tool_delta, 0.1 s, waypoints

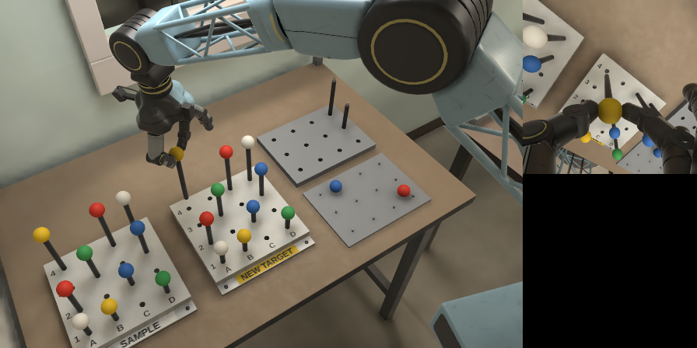R -193 725 682, 3 100 5, 39 -5 92, 24, tips 0 -25 175, 30 95 176, 0 23 177, -30 96 176. Base. Camera 1762, -1 76 65, 100 2 0

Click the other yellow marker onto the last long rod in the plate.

R500501516500501501486t500521492i500500500m500469486r500500500 B499500500
